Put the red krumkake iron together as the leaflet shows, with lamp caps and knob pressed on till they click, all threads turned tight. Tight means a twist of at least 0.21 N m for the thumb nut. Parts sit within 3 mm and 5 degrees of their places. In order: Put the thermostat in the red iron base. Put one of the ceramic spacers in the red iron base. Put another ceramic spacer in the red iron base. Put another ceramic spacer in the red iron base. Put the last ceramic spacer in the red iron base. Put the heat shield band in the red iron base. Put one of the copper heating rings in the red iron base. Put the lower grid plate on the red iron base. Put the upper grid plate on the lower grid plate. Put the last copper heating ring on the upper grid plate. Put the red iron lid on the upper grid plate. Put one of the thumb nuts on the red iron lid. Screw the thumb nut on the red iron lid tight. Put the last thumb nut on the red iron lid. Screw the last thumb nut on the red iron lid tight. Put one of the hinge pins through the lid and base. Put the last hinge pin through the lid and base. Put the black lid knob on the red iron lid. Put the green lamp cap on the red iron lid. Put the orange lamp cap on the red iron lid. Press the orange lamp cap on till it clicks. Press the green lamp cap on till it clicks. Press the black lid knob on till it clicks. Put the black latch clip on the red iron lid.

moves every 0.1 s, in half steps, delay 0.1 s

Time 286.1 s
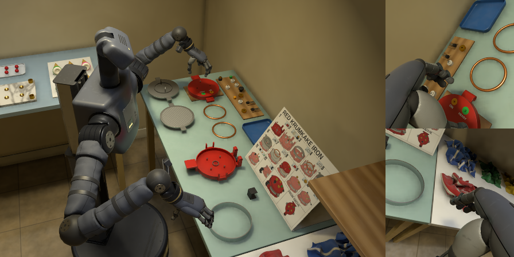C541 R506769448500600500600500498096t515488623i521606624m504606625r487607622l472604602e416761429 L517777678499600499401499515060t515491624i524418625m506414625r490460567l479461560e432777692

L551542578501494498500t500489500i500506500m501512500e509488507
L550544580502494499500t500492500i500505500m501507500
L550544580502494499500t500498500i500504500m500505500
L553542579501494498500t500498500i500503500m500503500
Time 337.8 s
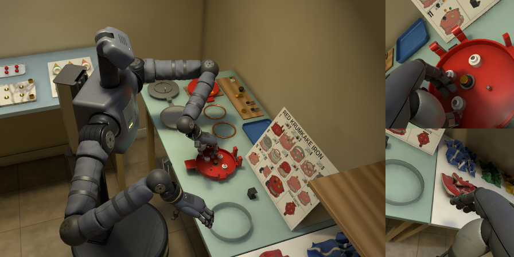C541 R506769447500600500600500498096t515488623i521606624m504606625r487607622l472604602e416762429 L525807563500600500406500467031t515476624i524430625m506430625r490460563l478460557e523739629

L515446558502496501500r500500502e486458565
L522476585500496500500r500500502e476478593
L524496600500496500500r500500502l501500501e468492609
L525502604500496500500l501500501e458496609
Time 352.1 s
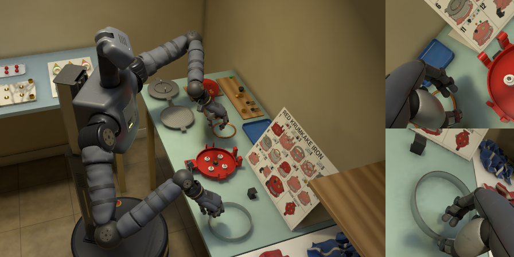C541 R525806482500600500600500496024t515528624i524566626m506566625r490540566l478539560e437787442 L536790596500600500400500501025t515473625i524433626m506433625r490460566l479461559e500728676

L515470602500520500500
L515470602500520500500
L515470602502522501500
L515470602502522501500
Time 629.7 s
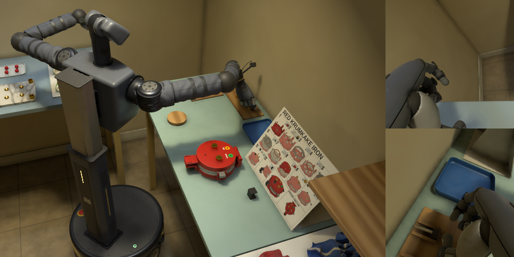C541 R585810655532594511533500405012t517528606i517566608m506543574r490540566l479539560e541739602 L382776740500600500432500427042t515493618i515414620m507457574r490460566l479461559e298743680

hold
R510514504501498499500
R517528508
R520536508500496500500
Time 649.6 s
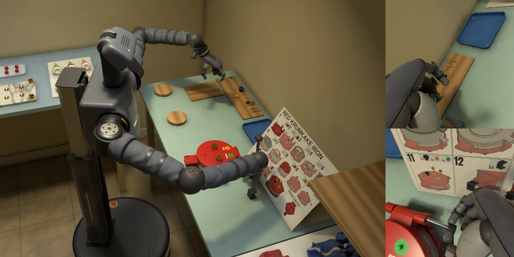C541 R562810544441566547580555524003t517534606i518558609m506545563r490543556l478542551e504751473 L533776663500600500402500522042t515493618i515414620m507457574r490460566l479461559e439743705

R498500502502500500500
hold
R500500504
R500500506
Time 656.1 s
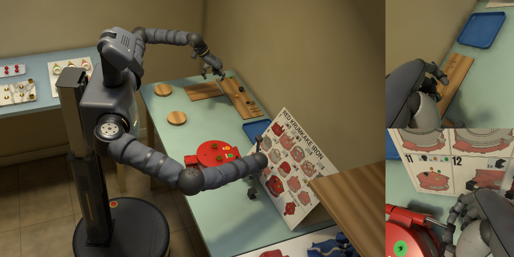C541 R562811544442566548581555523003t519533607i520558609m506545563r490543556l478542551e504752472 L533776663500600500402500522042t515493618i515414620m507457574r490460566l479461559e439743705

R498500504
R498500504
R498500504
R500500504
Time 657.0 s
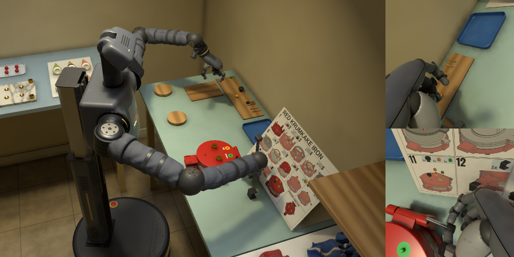C541 R562811546442565549581554524003t519533607i520558609m506545563r490543556l478542551e504752473 L533776663500600500402500522042t515493618i515414620m507457574r490460566l479461559e439743705

R502500488
R502498488
hold
hold
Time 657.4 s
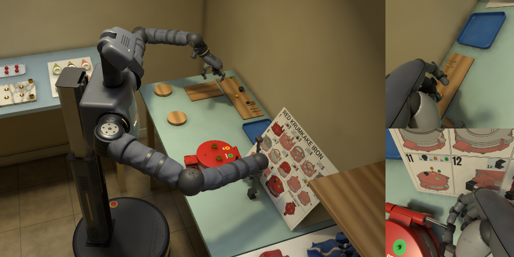C541 R563810543441565548580554524003t519533607i520558609m506545563r490543556l478542551e504752472 L533776663500600500402500522042t515493618i515414620m507457574r490460566l479461559e439743705

R500500500
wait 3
R500500500502498502500
R500500502504498502500
R500500502504498500500t503515492
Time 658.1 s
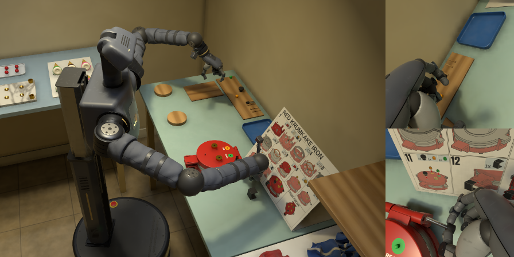C541 R563810543441565548580555525003t519533607i520558609m506545563r490543556l478542551e504753472 L533776663500600500402500522042t515493618i515414620m507457574r490460566l479461559e439743705

R500500500502498500500
R500500498502498502500
R498500500504498502500
R500500500504498500500
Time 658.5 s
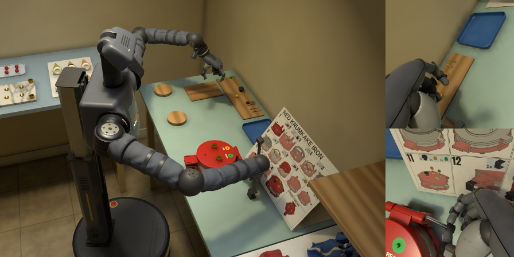C541 R563811543440563549579555528003t520533607i520558608m506545563r490543556l478542551e504754473 L533776663500600500402500522042t515493618i515414620m507457574r490460566l479461559e439743705

R500500500504498500500
hold
R500500502502498502500
R500500502504496502500
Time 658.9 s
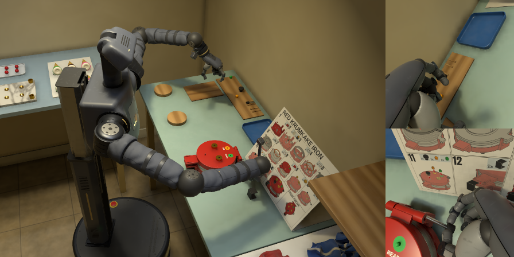C541 R562811544438561549578554530003t520533607i520558608m506545563r490543556l478542551e504755473 L533776663500600500402500522042t515493618i515414620m507457574r490460566l479461559e439743705

hold
R498500500502498500500
R500498502502498500500
R500500504
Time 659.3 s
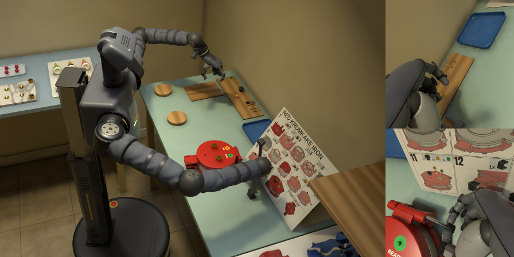C541 R562811544437560549577554533003t520533607i520558608m506545563r490543556l478542551e504756474 L533776663500600500402500522042t515493618i515414620m507457574r490460566l479461559e439743705

R498500504
R498500504
R500500504
R500500504
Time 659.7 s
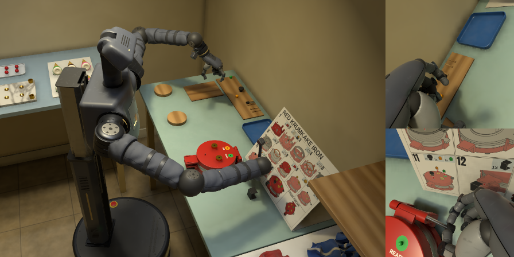C541 R562811545437560549577554533003t520533607i520558608m506545563r490543556l478542551e504756474 L533776663500600500402500522042t515493618i515414620m507457574r490460566l479461559e439743705

R498500502
hold
hold
hold
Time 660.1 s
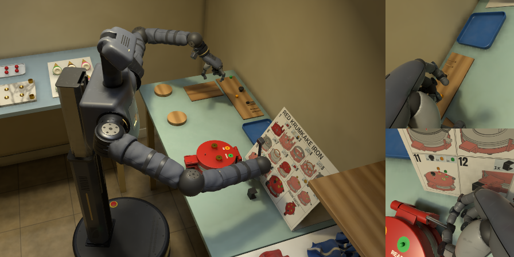C541 R562811545437560549577554533003t520533607i520558608m506545563r490543556l478542551e504756475 L533776663500600500402500522042t515493618i515414620m507457574r490460566l479461559e439743705

R500498500
hold
hold
R500498500
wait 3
R500500494
R502500490
R502500488502500500500
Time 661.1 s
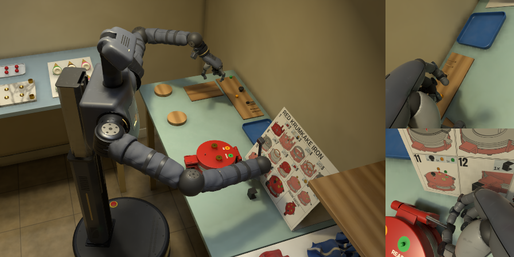C541 R562810545437560549577554533003t520533607i520558608m506545563r490543556l478542551e504756474 L533776663500600500402500522042t515493618i515414620m507457574r490460566l479461559e439743705

R502500490
hold
R500500498
R500500500
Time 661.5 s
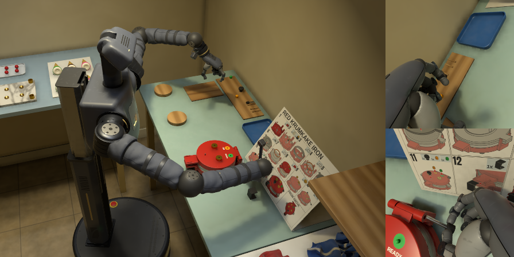C541 R562810543437559550577554534003t520533607i520558608m506545563r490543556l478542551e504756474 L533776663500600500402500522042t515493618i515414620m507457574r490460566l479461559e439743705

hold
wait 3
R500500500502500500500
hold
R500500500502500500500
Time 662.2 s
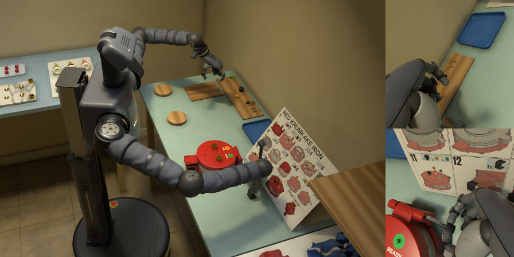C541 R563810543437559550577554534003t520533607i520558608m506545563r490543556l478542551e504757474 L533776663500600500402500522042t515493618i515414620m507457574r490460566l479461559e439743705

hold
R498500500502500502500
hold
R500502502502500500500
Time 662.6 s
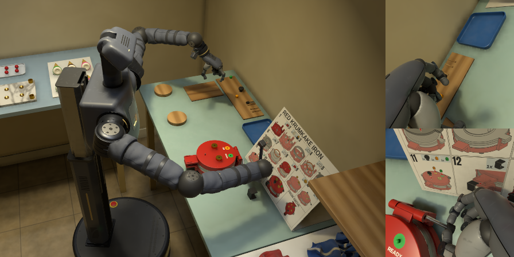C541 R562810543436558551577554535003t520533607i520558608m506545563r490543556l478542551e504757474 L533776663500600500402500522042t515493618i515414620m507457574r490460566l479461559e439743705

R500502502502500500500
hold
R498500500502500502500
hold
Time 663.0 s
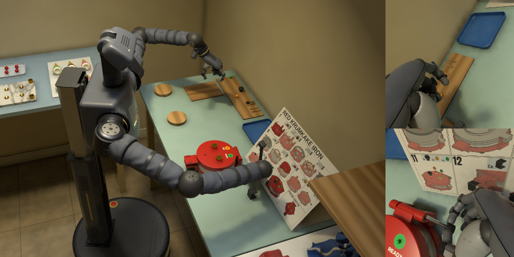C541 R562810543436557552577553536003t520533607i520558608m506545563r490543556l478542551e504757474 L533776663500600500402500522042t515493618i515414620m507457574r490460566l479461559e439743705

R500500500502500500500
hold
R500500500502500500500
hold
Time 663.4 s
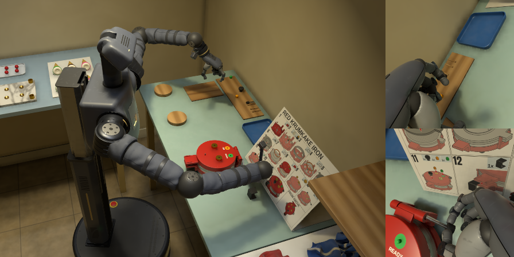C541 R562811543436556552576553536003t520533607i520558608m506545563r490543556l478542551e504758474 L533776663500600500402500522042t515493618i515414620m507457574r490460566l479461559e439743705

hold
R500500500502500502500
hold
R500500500502500500500
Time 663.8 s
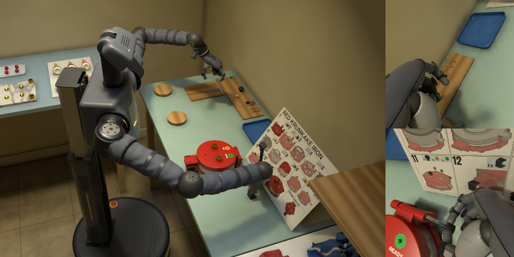C541 R562811543435555553576554537003t520533607i520558608m506545563r490543556l478542551e504758474 L533776663500600500402500522042t515493618i515414620m507457574r490460566l479461559e439743705

R500500500502500500500
R498500500
R498500500502500500500
R500500500
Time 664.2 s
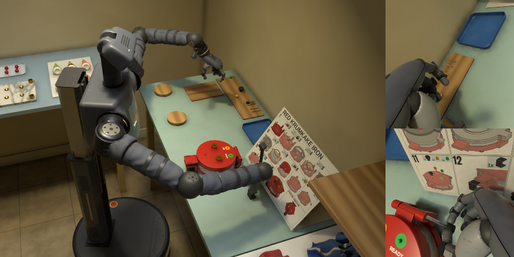C541 R562811544435554554576553538003t520533607i520558608m506545563r490543556l478542551e504759474 L533776663500600500402500522042t515493618i515414620m507457574r490460566l479461559e439743705

R500500500502500502500
hold
hold
R500502500502500500500
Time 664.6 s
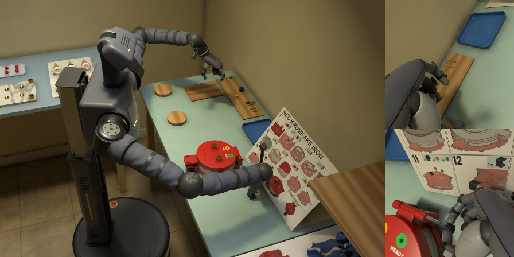C541 R562811544435553554575553538003t520533607i520558608m506545563r490543556l478542551e504759475 L533776663500600500402500522042t515493618i515414620m507457574r490460566l479461559e439743705

hold
R500500500502500500500
hold
R498500502502500500500
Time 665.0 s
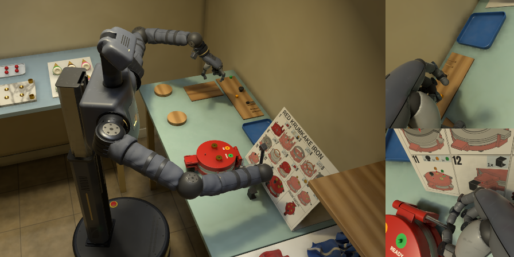C541 R562811544435552555575553539003t520533607i520558608m506545563r490543556l478542551e504760475 L533776663500600500402500522042t515493618i515414620m507457574r490460566l479461559e439743705

hold
R500500500502500502500
hold
hold
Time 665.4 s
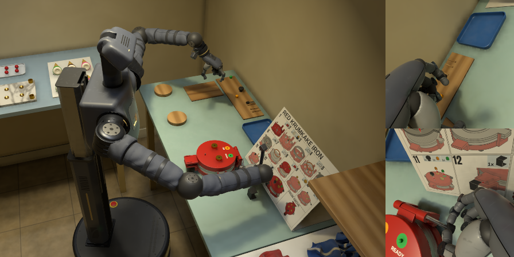C541 R562811544434551556575553540003t520533607i520558608m506545563r490543556l478542551e504760475 L533776663500600500402500522042t515493618i515414620m507457574r490460566l479461559e439743705

R500500500502500500500
hold
R498500500502500500500
hold
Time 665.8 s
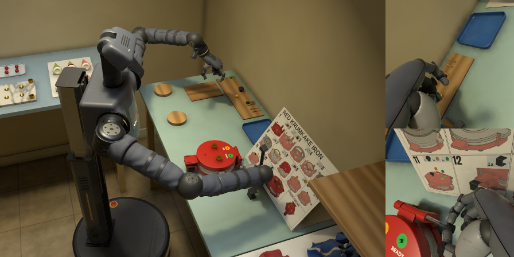C541 R562811544434550556575553540003t520533607i520558608m506545563r490543556l478542551e503761475 L533776663500600500402500522042t515493618i515414620m507457574r490460566l479461559e439743705

R500500500502500502500
hold
R500502500502500500500t501515492
R498502500502500500500
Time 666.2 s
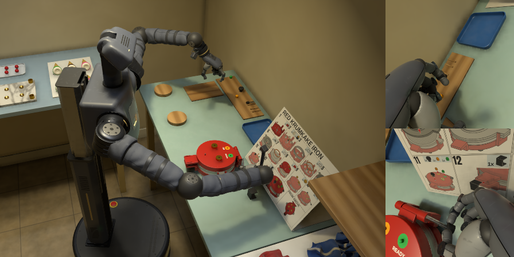C541 R562811544434549557574553541003t520533607i520558608m506545563r490543556l478542551e503761475 L533776663500600500402500522042t515493618i515414620m507457574r490460566l479461559e439743705

hold
hold
R500500500502500500500
hold
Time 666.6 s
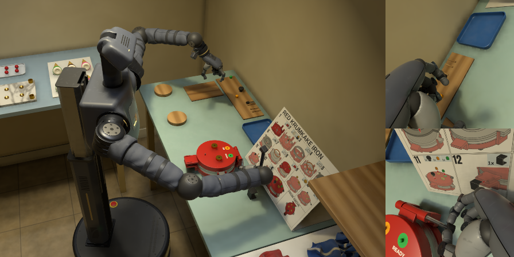C541 R562811544434548557574552542003t520533607i520558608m506545563r490543556l478542551e503762475 L533776663500600500402500522042t515493618i515414620m507457574r490460566l479461559e439743705

R500500502502500502500
hold
R500500500502500500500
R500500500502500500500
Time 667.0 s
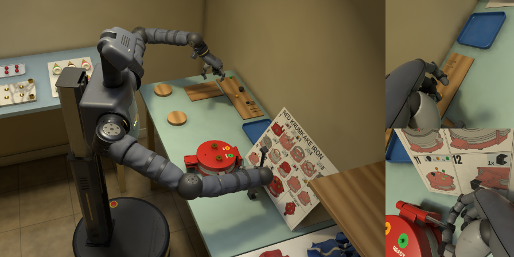C541 R562811544433547558574553542003t520533607i520558608m506545563r490543556l478542551e503762476 L533776663500600500402500522042t515493618i515414620m507457574r490460566l479461559e439743705

hold
R500500502502500500500
hold
R500500500502500500500
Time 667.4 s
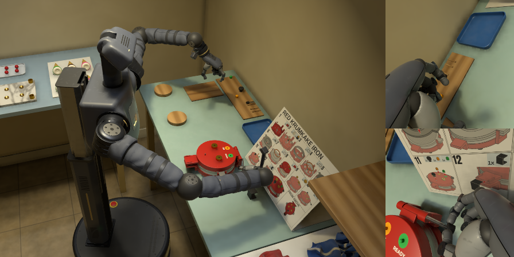C541 R562811545433546559574552543003t520533607i520558608m506545563r490543556l478542551e503763476 L533776663500600500402500522042t515493618i515414620m507457574r490460566l479461559e439743705

hold
R498500500502500502500
hold
hold
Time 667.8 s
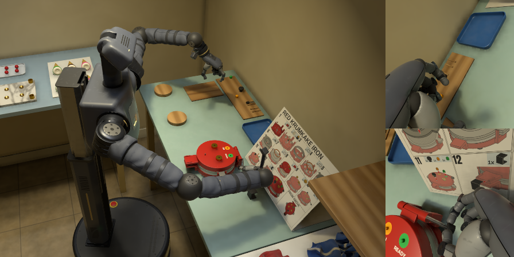C541 R562811545433545559573552544003t520533607i520558608m506545563r490543556l478542551e503763476 L533776663500600500402500522042t515493618i515414620m507457574r490460566l479461559e439743705

R500500500502500500500
hold
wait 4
R498502500
hold
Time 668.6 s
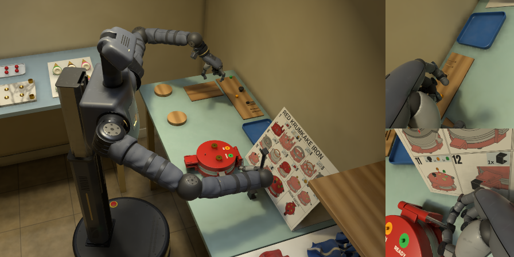C541 R562811545433544560573552544003t520533607i520558608m506545563r490543556l478542551e503764476 L533776663500600500402500522042t515493618i515414620m507457574r490460566l479461559e439743705

hold
hold
R500500502e506492502
R500498506500498500500
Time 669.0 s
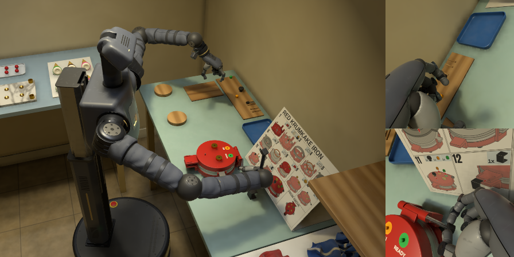C541 R562812545433544560573552544003t520533607i520558608m506545563r490543556l478542551e503763476 L533776663500600500402500522042t515493618i515414620m507457574r490460566l479461559e439743705

R498498510
R498498512
R498498512
R498498510500498500500
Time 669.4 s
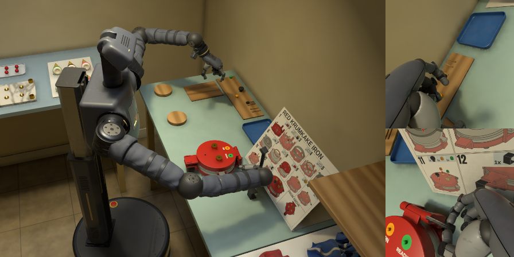C541 R561811547432544559573552545003t520533607i520558608m506545563r490543556l478542551e504763477 L533776663500600500402500522042t515493618i515414620m507457574r490460566l479461559e439743705

R498500508
R498500506
R498500506
R498500504
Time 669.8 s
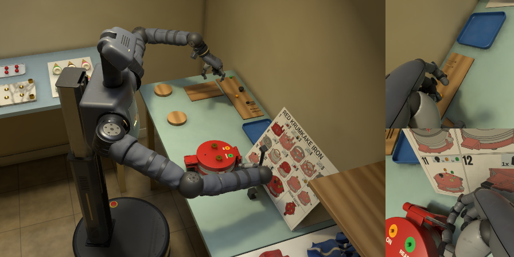C541 R561811549432544558572552545003t520533607i520558608m506545563r490543556l478542551e504763478 L533776663500600500402500522042t515493618i515414620m507457574r490460566l479461559e439743705

R498500506
R498500508
R498500510
R496500510500502500500
